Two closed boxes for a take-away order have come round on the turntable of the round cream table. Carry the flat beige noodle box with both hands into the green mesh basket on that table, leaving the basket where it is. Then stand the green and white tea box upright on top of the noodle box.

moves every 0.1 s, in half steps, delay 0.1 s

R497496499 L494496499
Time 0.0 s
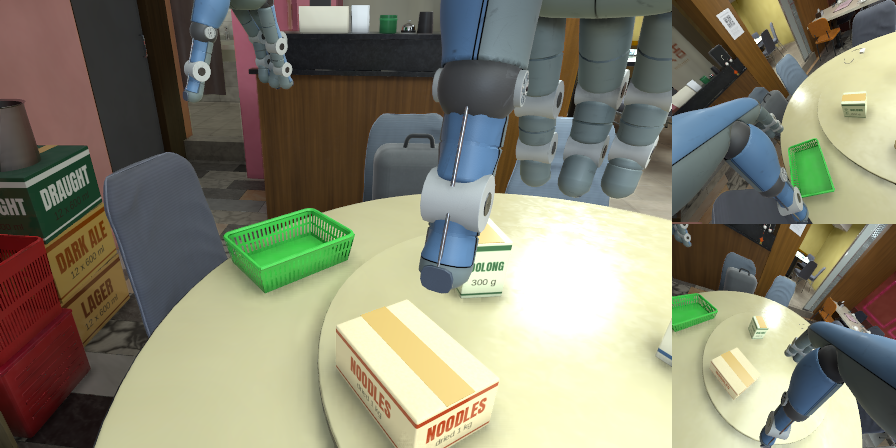C527 R532530314500600500564500577154t526483696i537667699m507668700r478668694e423416312 L463527433500600500436500423154t526517696i537333699m507332700r478331694e332442426

Lt511494502i500495498m500498500
Lt559458501i503476489m500486498r499494498
Lt592411479i506455473m500464493r498481493
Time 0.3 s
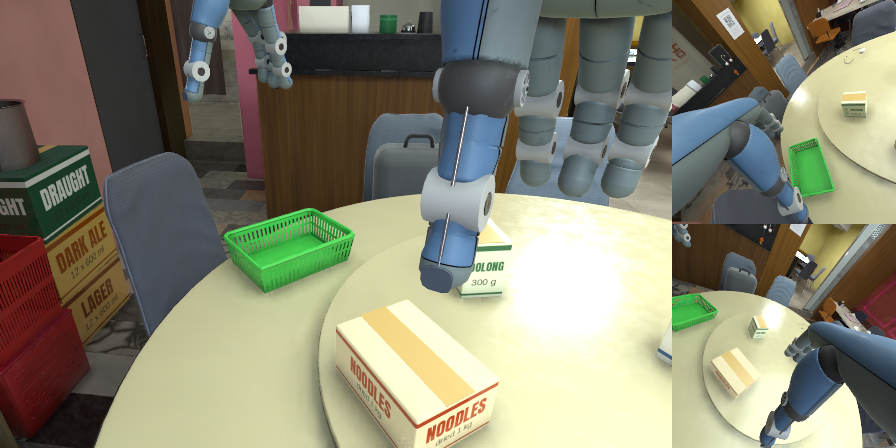C527 R532529314500600500564500577154t526483696i537667699m507668700r478668694e423416312 L463527432500600500436500423154t534513698i537331698m507331700r478331694e332442426

Lt579373447i509447462m501446481r494454477
R496496501 Lt515366426i507465471m501444468r494454474
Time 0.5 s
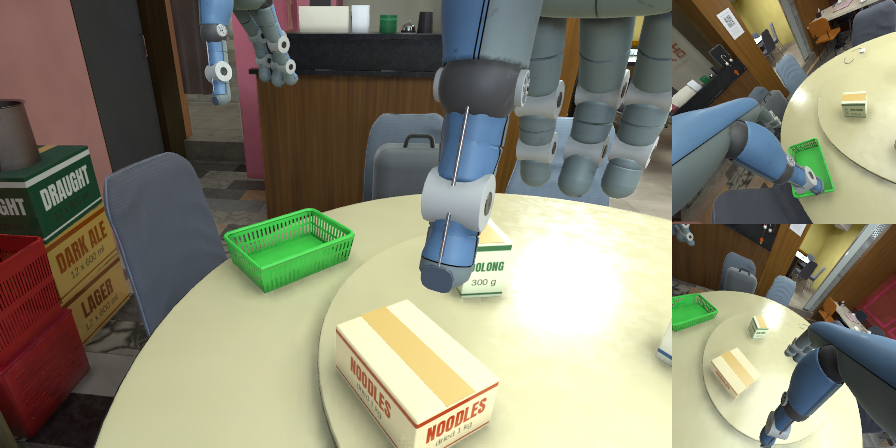C527 R532529314500600500564500577154t526483696i537667699m507668700r478668694e423416312 L463527432500600500436500423126t608455688i541302683m507305696r476317689e332442426

Lt472404442i504482482m501470479r494464473
Lt465451470i501492491m500484485r497482482
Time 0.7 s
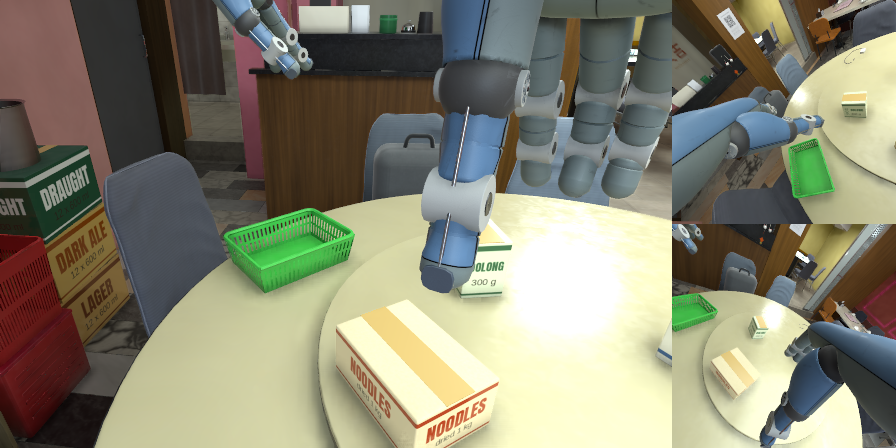C527 R532530314500600500564500577154t526483696i537667699m507668700r478668694e423416312 L463527433500600500436500423065t621364637i546280665m508267674r472282669e332442425

Lt484485491m500492492r498491490
Lt492496500i501494493m500493493
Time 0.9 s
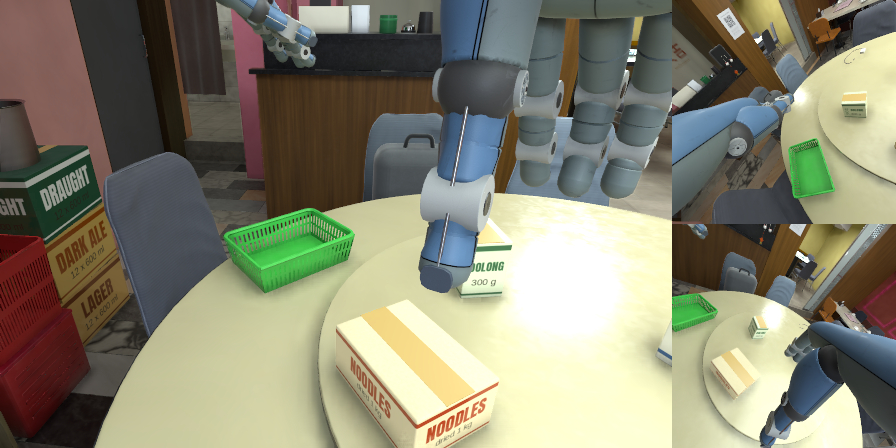C527 R532529314500600500564500577154t526483696i537667699m507668700r478668694e423416312 L463527433500600500436500423042t597337619i546278663m508260668r470271657e332442426

R497498502 L497504495502502499500i501493491
R496504508500502500500 L498512487501504497500t500501500i501494492
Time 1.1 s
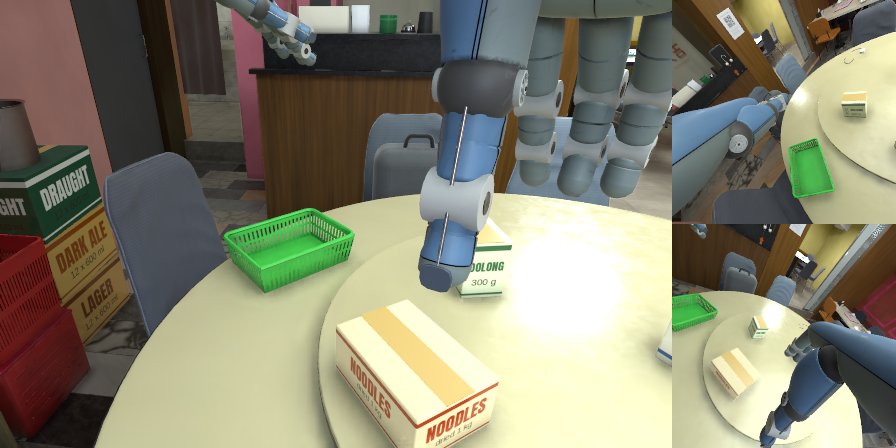C527 R532529314500600500564500577154t526483696i537667699m507668700r478668694e423416312 L463527432500600500436500423043t594336620i546277662m508256663r469269655e332442426

R493516522500504500500 L501530473502510496500t502500499
R492528534500506500500 L503550459504516492500t499499499
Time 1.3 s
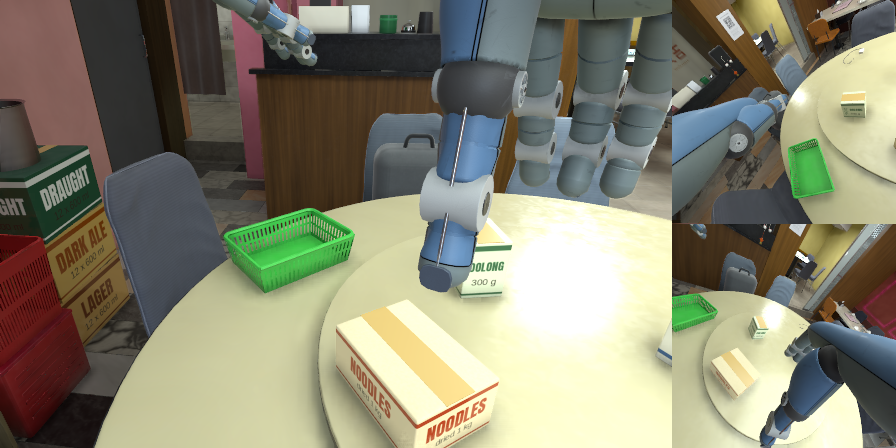C527 R532530314500600500565500576154t526483696i537667699m507668700r478668694e423416313 L463529431501600500435501424044t593336620i546276660m508255662r469269655e332442426

R490540548500508500500 L504572442506524491500
R489548558500510500500 L505588429507528488500
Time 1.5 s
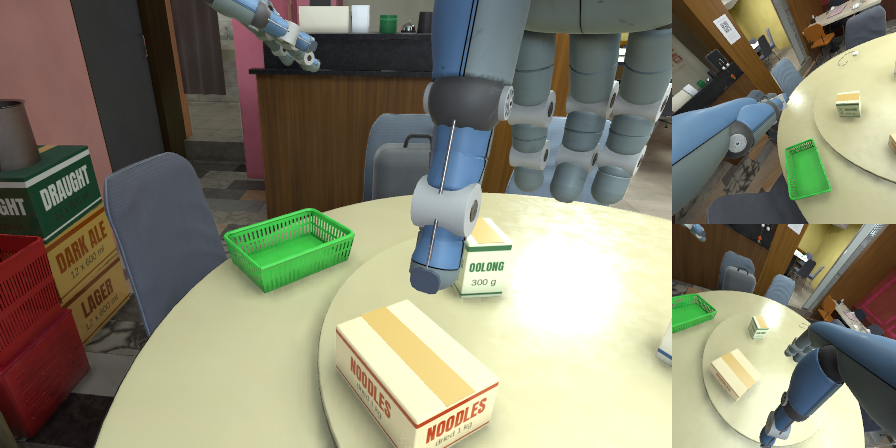C527 R532533318500600500566500575154t526483696i537667699m507668700r478668694e422418317 L464534427503600502430504428044t594335619i546276660m508255662r469269655e332443426

R488554564501512502500 L504596425505530487500
R489556566503512501500 L504602425504532485500
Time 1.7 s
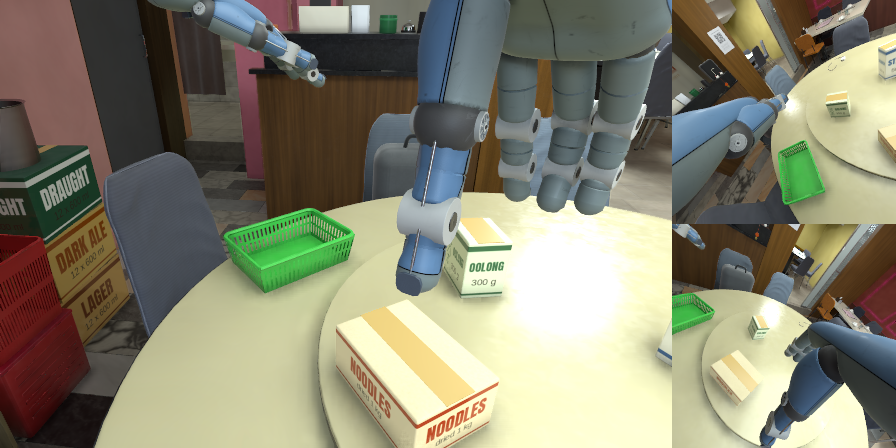C527 R531538323499600500569501572154t526483696i537667699m507668700r478668694e422420321 L465542421507600504424508435044t593335619i546276660m508255662r469269655e333444427

R489558561503512501500 L505604429504532485500
R487560560502512499500 L506606431503532486500
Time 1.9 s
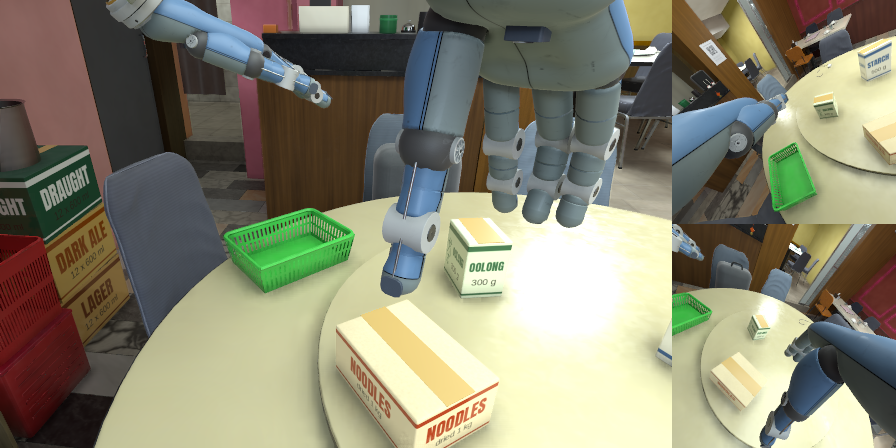C527 R530544330498600501572501570154t526483696i537667698m507668700r478668694e422423325 L466552415512599506419513443044t592335619i546276660m508255662r469269655e334447428

R489562558502512499500 L505608433503530486500e536576531
R491564557502512499500 L503612437500530486500e534596542
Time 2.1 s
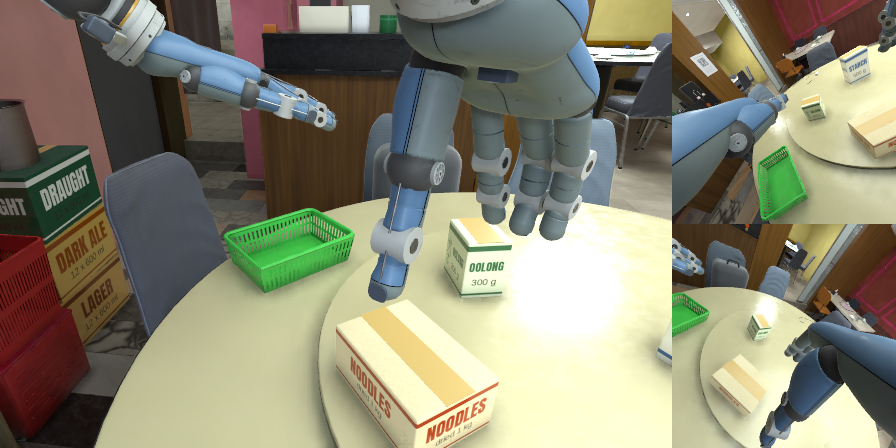C527 R529550335498600501575501567154t526483696i537667698m507668700r478668694e421426330 L468561408517598506414518452044t592335619i546276660m508255662r469269655e337452430

R489566554503512501500 L501614441500530486500e530612550
R489568551503512501500 L502618446500530486500e525626553
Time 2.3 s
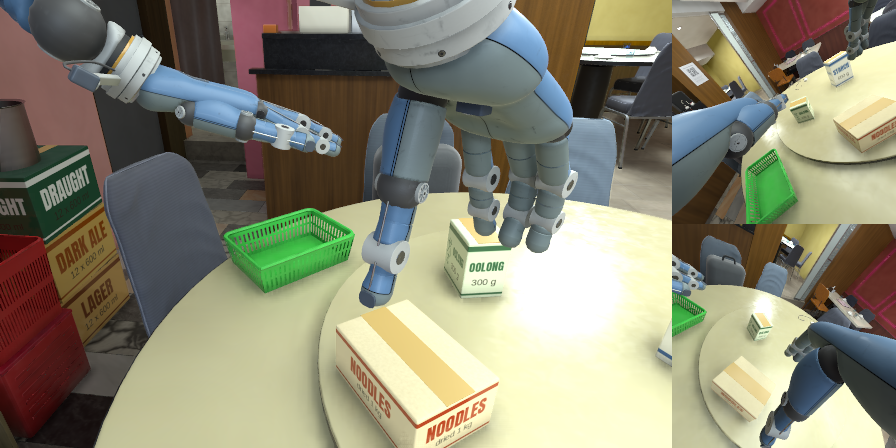C527 R529556340498600502577501564154t526483696i537667698m507668700r478668694e421429334 L469571403522597505411522461044t592335619i546276660m508255662r469269655e339461434

R491570547503512501500 L502618450499530484500e520638554
R492572544502510499500 L501620456499530484500e511650555
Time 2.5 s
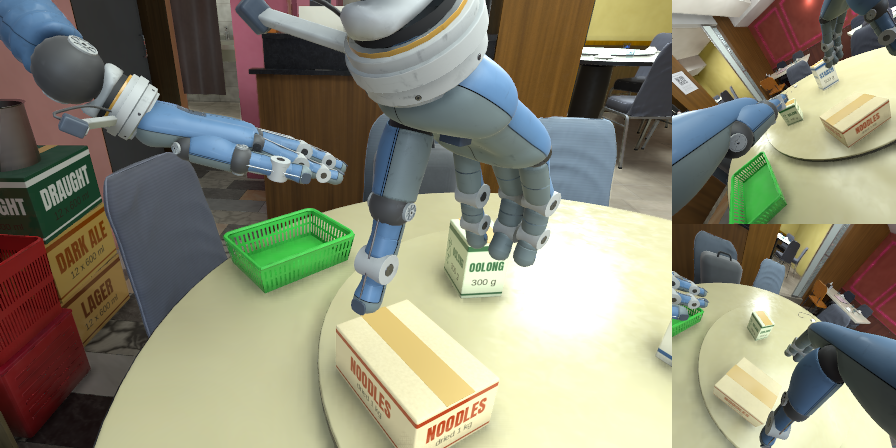C527 R528563345497600502580501560154t526483696i537667698m507668700r478668694e422433337 L469582397527596503408526470044t592335619i546276660m508255662r469269655e341472439

R491574543502510499500 L500622461497530485500e500664556
R491574540502512499500e527548532 L501624466496530483500e492672549
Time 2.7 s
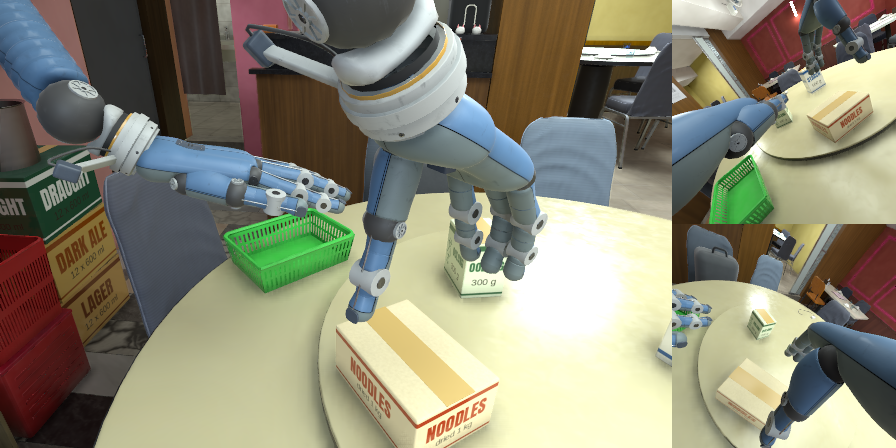C527 R528570349497600503582501558154t526483696i537667698m507668700r478668694e423437341 L470593393531595500407531479044t592335619i546276660m508255662r469269655e342485443

R492574534502512499500e537534511 L500620471496528483500e484672540
R495570528502510499500e538534510 L499612477496526483500e477668533
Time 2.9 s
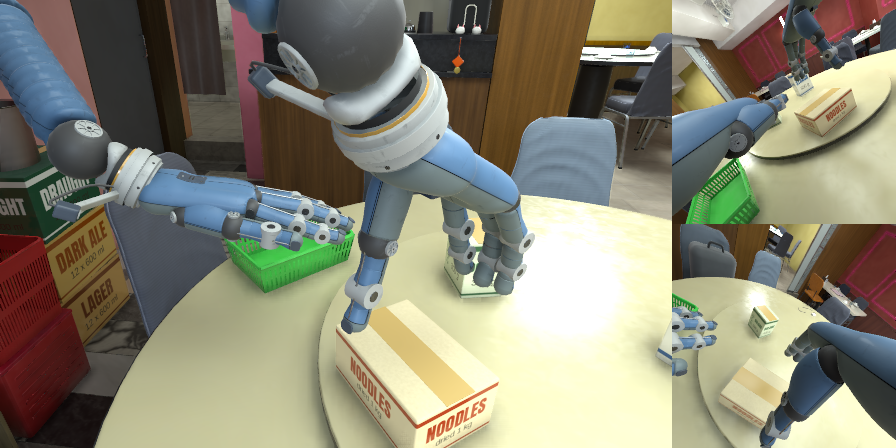C527 R527577353497600503584501554154t526483696i537667698m507668700r478668694e425439343 L471604390536593496407535488044t592335619i546276660m508255662r469269655e341499447

R495562521503508501500 L499598481495522486500e473652524
R495548518503506501500 L499580488495518489500e471634515
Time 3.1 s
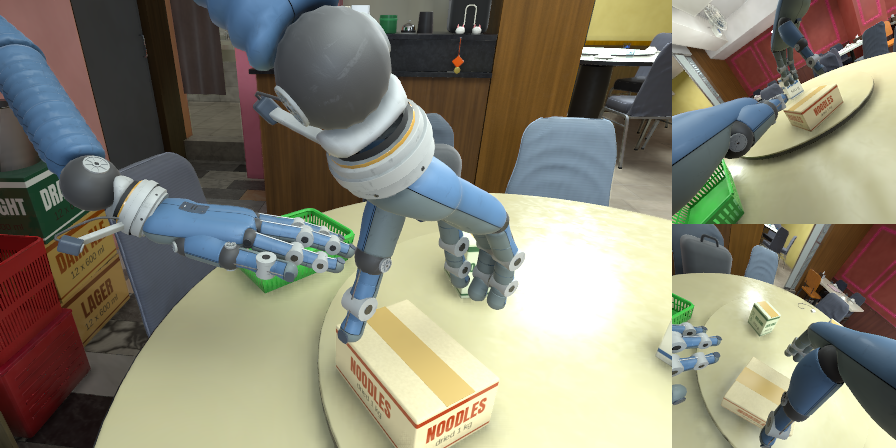C527 R527584355497600503586501552154t526483696i537667698m507668700r478668694e427442344 L471614387539592492408539496044t592335619i547276660m508255662r469269655e338512449

R493536512502506499500 L498560494496512491500
R496520508 L499538498497508492500
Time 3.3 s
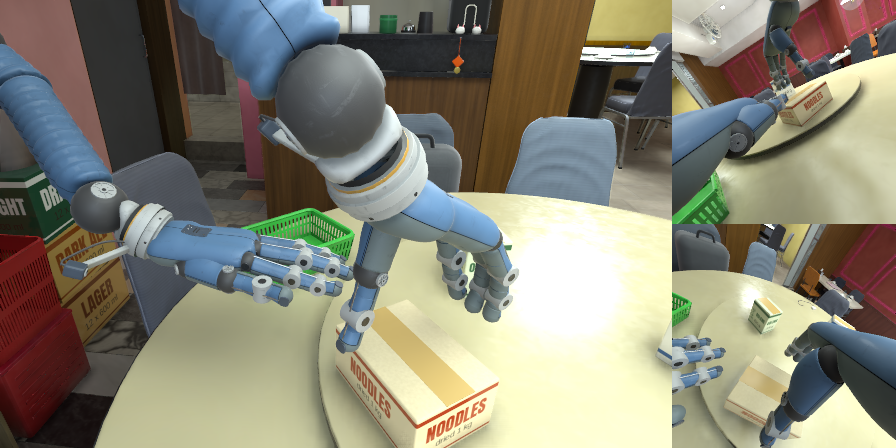C527 R527589357496600504587501550154t526483696i537667698m507668700r478668694e428445346 L471621385541591489409541501044t592335619i547276660m508255662r469269655e336521450

R495512503 L497522502
hold
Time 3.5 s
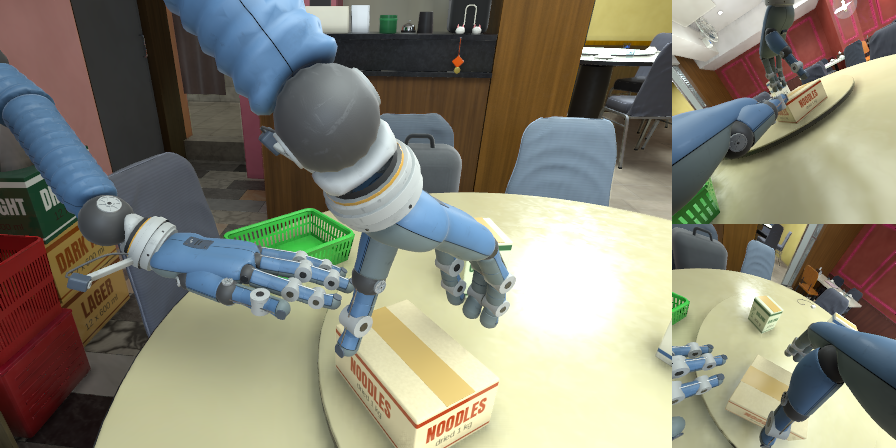C527 R526591358497600504587500549154t526483696i537667698m507668700r478668694e428447347 L471625385542590487410543504044t592335619i546276660m508255662r469269655e334526451

L498498501
hold
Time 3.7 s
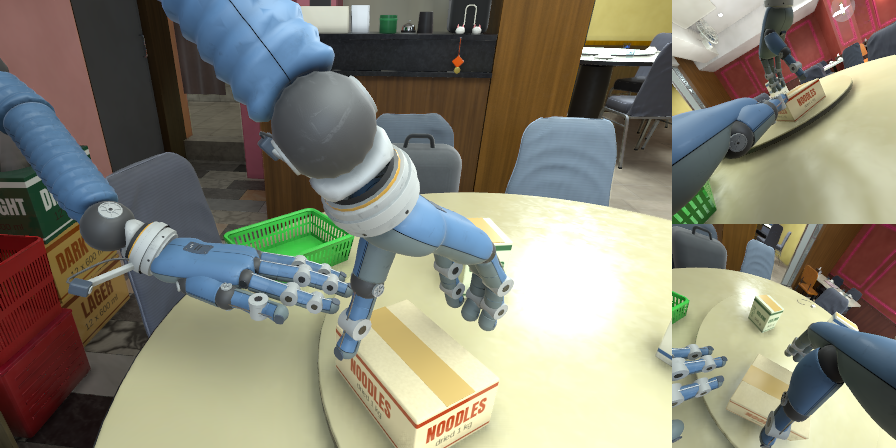C527 R527591358497600504587500549154t526483696i537667698m507668700r478668694e428447347 L471625385543589487410544503044t592335619i546276660m508255662r469269655e334527451

hold
L498498501500500500500
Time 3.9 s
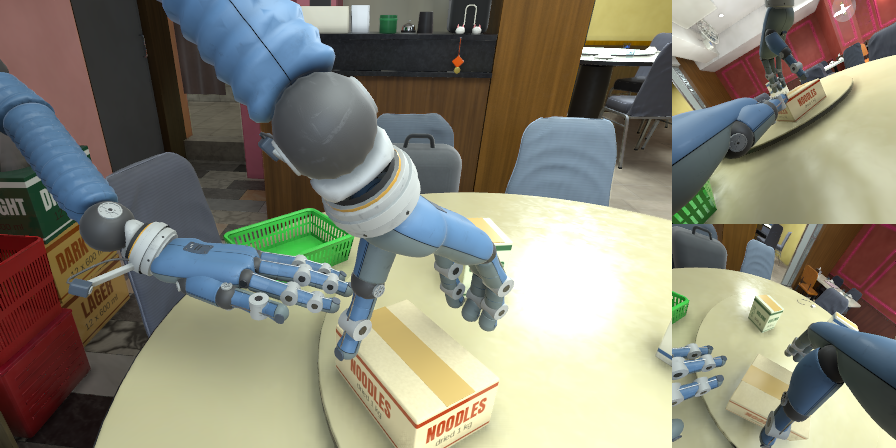C527 R527591358497600505587500549154t526483696i537667698m507668700r478668694e428447347 L471625385543589487410544503044t592335619i546276660m508255662r469269655e334527451

hold
hold
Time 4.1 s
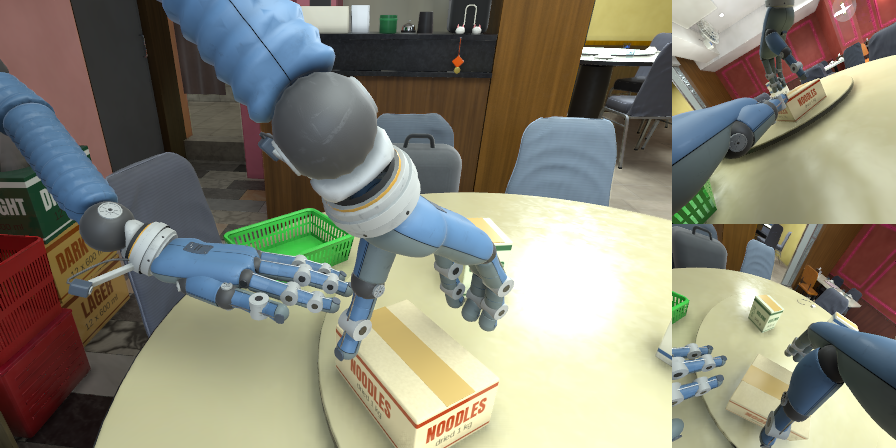C527 R527591358497600505587500549154t526483696i537667698m507668700r478668694e428447347 L471626385543589487410544503044t592335619i546276660m508255662r469269655e334527451

R494492499
hold
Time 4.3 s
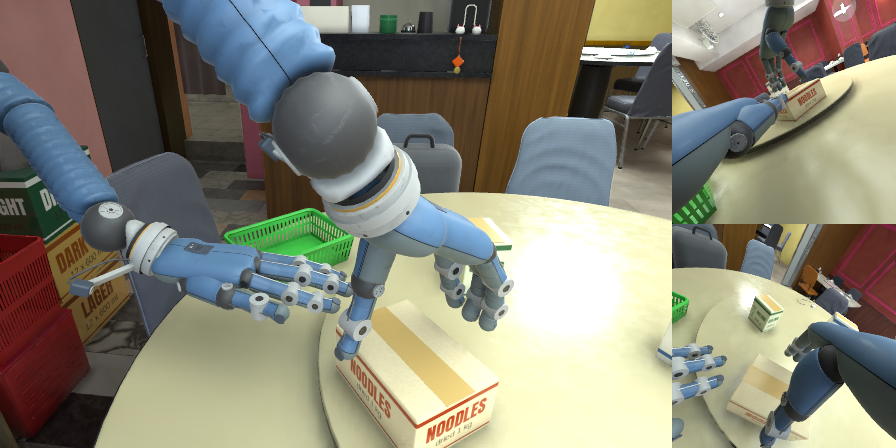C527 R527591358497600504587500549154t526483696i537667698m507668700r478668694e428447347 L471626385543589487410544503044t592335619i546276660m508255662r469269655e334527451

hold
R494496499
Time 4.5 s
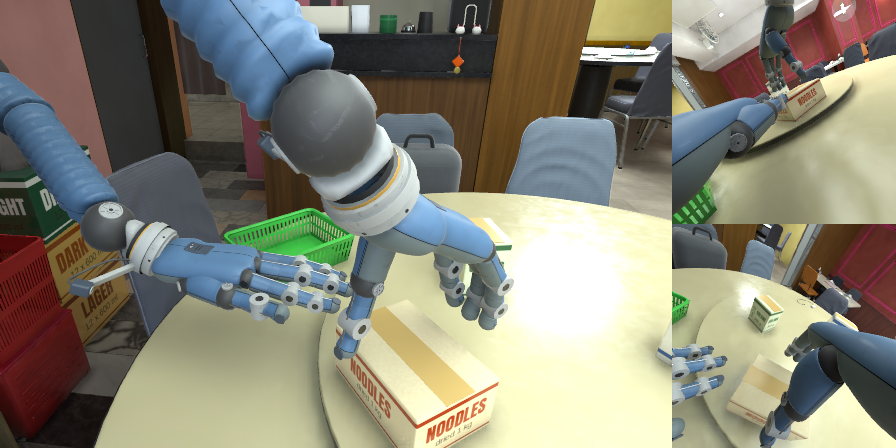C527 R526590358497600505587500549154t526483696i537667698m507668700r478668694e427447347 L471626385543589487410544503044t592335619i546276660m508255662r469269655e334527451

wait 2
R497504499 L501498497
R497512499 L505502497
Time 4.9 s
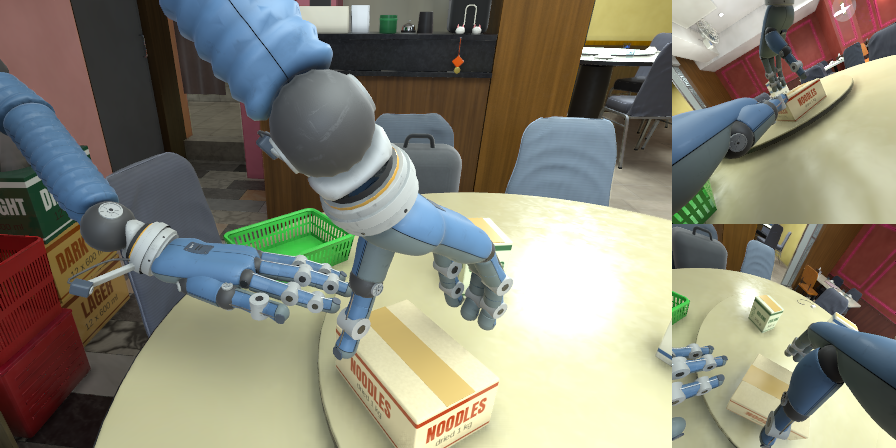C527 R526591358497600505587500549154t526483696i537667698m507668700r478668694e427447347 L471626385543589487410544503044t592335619i546276660m508255662r469269655e334527451

R497530499 L514510493
R497542499 L522516490
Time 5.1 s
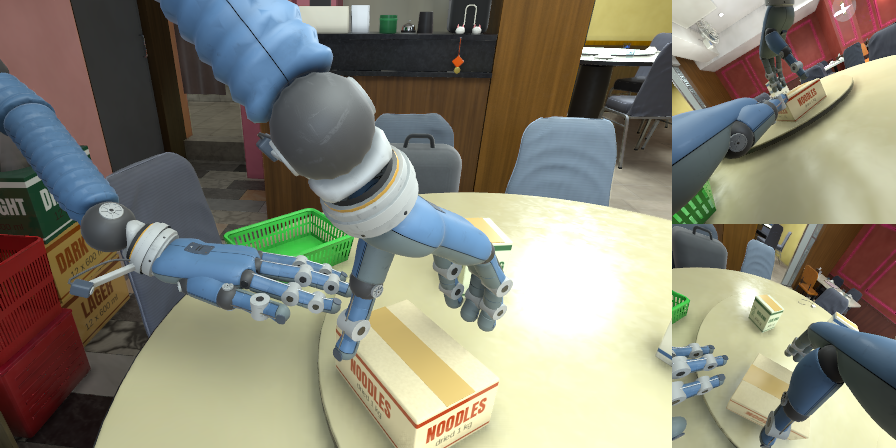C527 R526592358497600504587500549154t526483696i537667698m507668700r478668694e428449348 L472626385543589487410544503044t592335619i546276660m508255662r469269655e335528450

R497548499 L528516488
R497544499t500504501i500496501m500496500r500496500 L529512492
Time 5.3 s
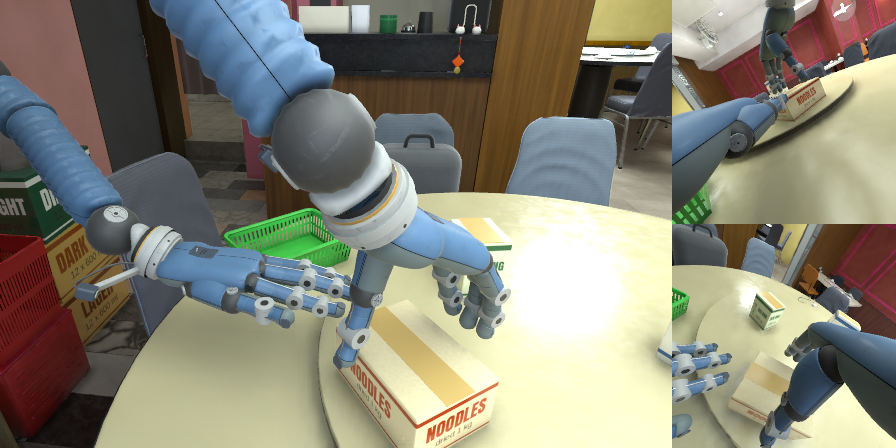C527 R526597358497600504587500549154t526483696i537667698m507668700r478668694e430452350 L475628384542590486410543503044t592335619i546276660m508255662r469269655e338529448

R497532499t500511502i500489501m500488500r500489500e515542519 L525504495
R496520501t500505502i500498501m500498501r500494500 L518500495
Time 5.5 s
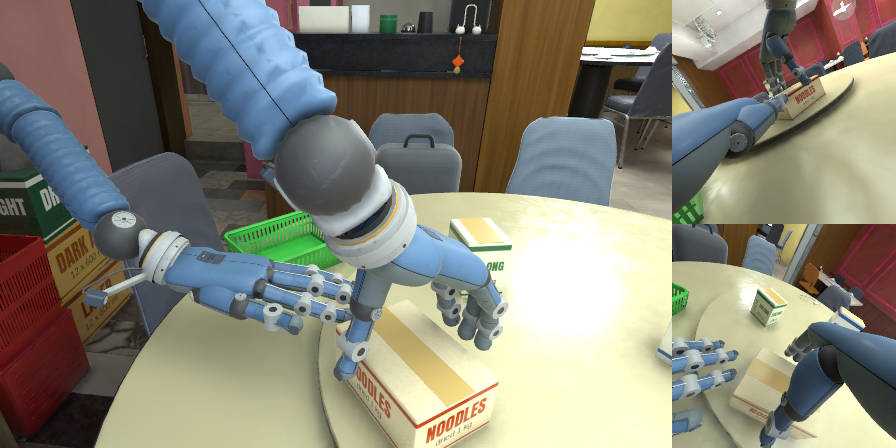C527 R526601358497600504587500549153t527485697i537664699m507665700r478666694e431456351 L478630383542590487410543503044t592335619i546276660m508255662r469269655e340530446

Rt500505500i500498500m500498500 L512498497
Rt500504500i500496500m500496500r500495500 L508496497
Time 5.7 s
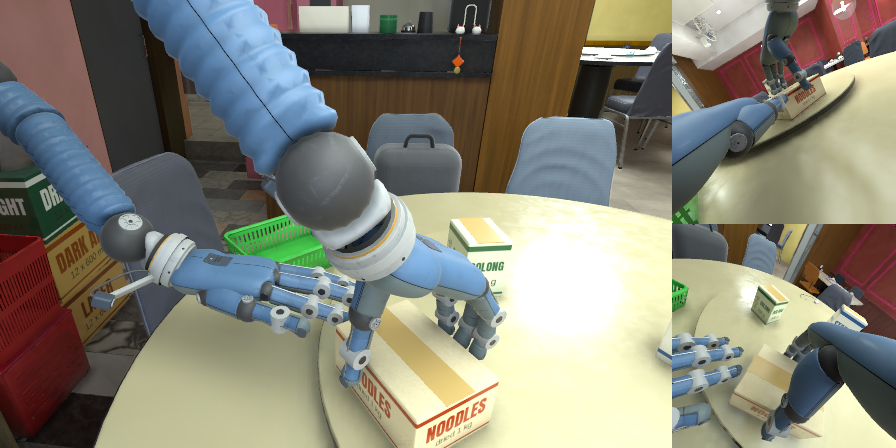C527 R526603358497600505587500549146t527491698i537663700m507662700r478660694e431457352 L480630383542590487410543503044t592335619i546276660m508255662r469269655e341530445

Rt500505500i500497500m500497499r500495500
Rt500505500i500506498m500496500r500495500
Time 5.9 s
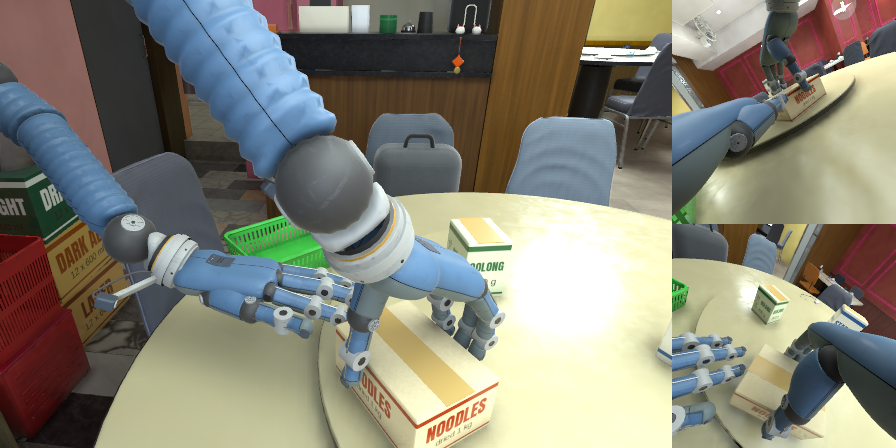C527 R526603358497600504587500549138t527494698i537657701m507658700r478658694e431457353 L480630383542590487410543503044t592335619i546276660m508255662r469269655e341530445

Rt500505500m500495500r500495500
Rt500505500r500495500
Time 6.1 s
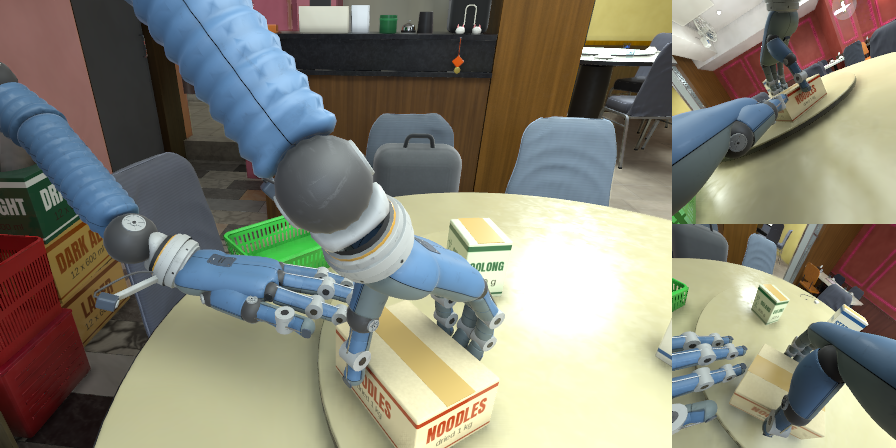C527 R526603358497600505587500549137t527497698i537662700m507657700r478655694e431457353 L481630383543589487410543503044t592335619i546276660m508255662r469269655e341531445

Rt500505500m500495500r500499500
Rt500504500m500501500r500501500
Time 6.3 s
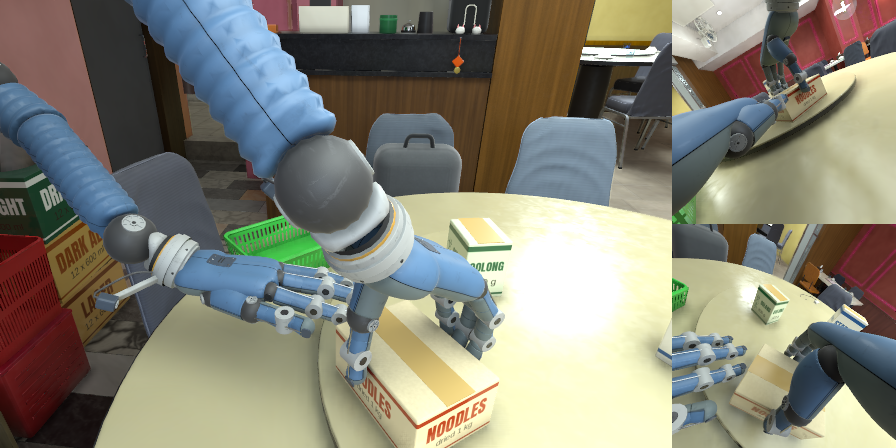C527 R526603358497600504587500549133t527500698i537664699m507654700r478654694e431457352 L481630383543589487410544503044t592335619i546276660m508255662r469269655e341531445

R496496498t500507501i500493502m500498500r500499500
Rt500516501i500488503m500495500r500497500
Rt500524501i500485503m500492500r500495501
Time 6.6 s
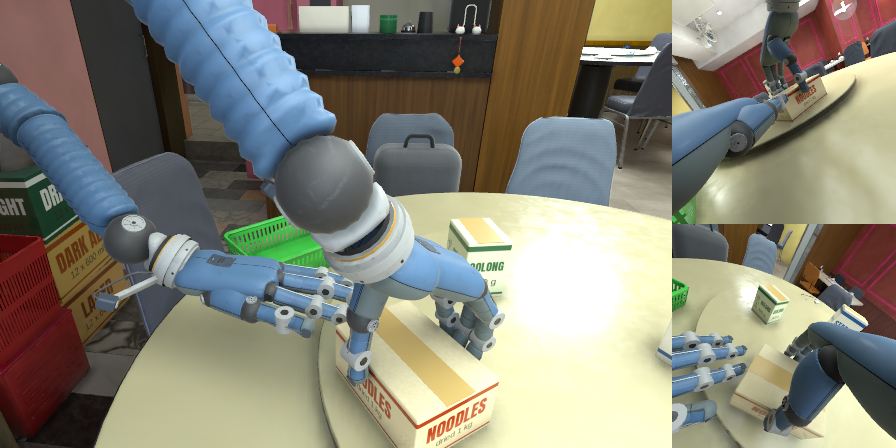C527 R526603358497600505587500549130t527502698i537660700m507654700r478654693e431457353 L481630383543589487410544503044t592335619i546276660m508255662r469269655e341531445

Rm500492500 L497496499
Rt500523500i500492501m500490500r500495501 L494494499
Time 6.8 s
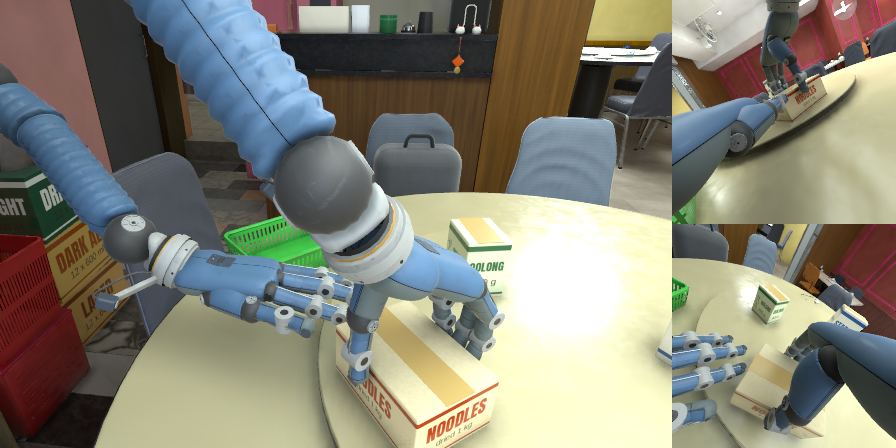C527 R526603358497600504587500549124t527504698i537655701m507654699r478653694e431457352 L481630383543589487410544503044t592335619i546276660m508255662r469269655e341531445

Ri500492501m500490500
Rt499522500
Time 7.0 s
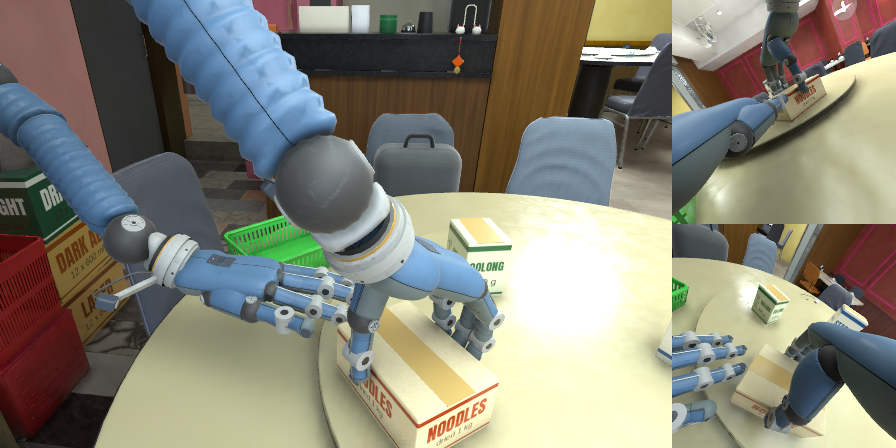C527 R526603358497600504587500549122t528505699i537654701m507653699r478653694e431457352 L480630383543589487410544503044t592335619i546276660m508255662r469269655e341531445

hold
hold
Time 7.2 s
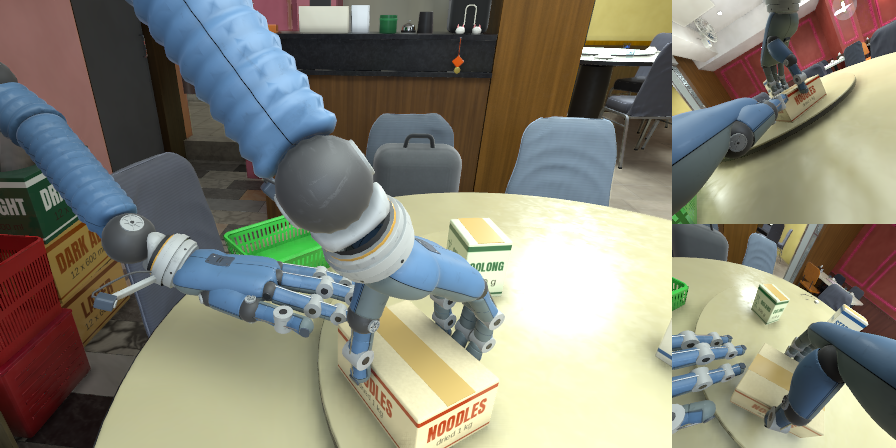C527 R526603358497600504587500549122t528506699i537654701m507653699r478653694e431457353 L480630383543589487410544503044t592335619i546276660m508255662r469269655e341531445

L499496496
L503496491
L505496489
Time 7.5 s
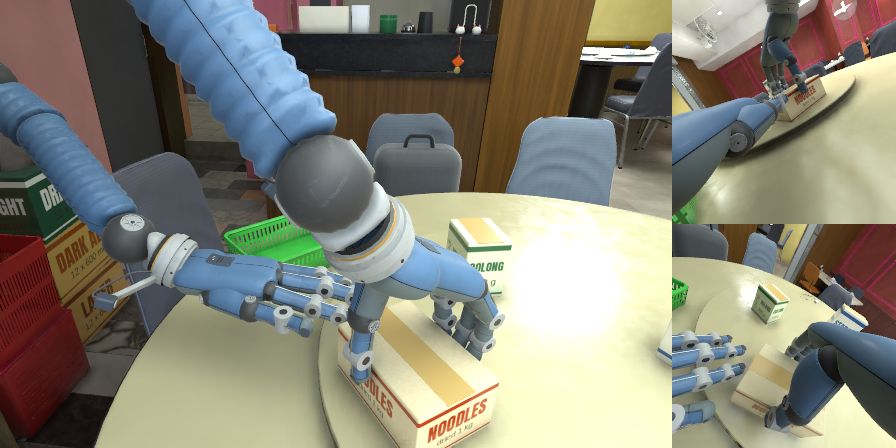C527 R526603358497600504587500549122t528506699i537654701m507653699r478653694e431457353 L480630382543589487410544503044t592335619i546276660m508255662r469269655e342531445

L505496489
R496490501 L503490493
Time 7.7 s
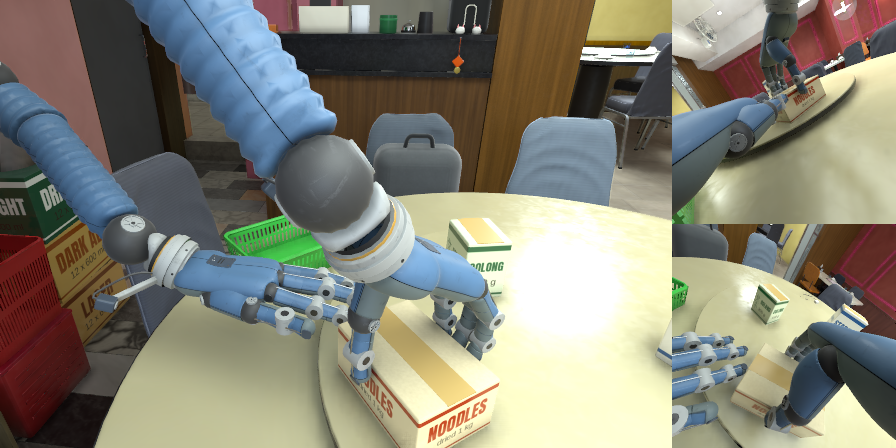C527 R526603357497600504587500549122t527506698i537654701m507653699r478653694e431457353 L481630381543589487410544503044t592335619i546276660m508255662r469269655e342531444

R496482501 L501482494i502495492
R494466502 L499468496i502494491
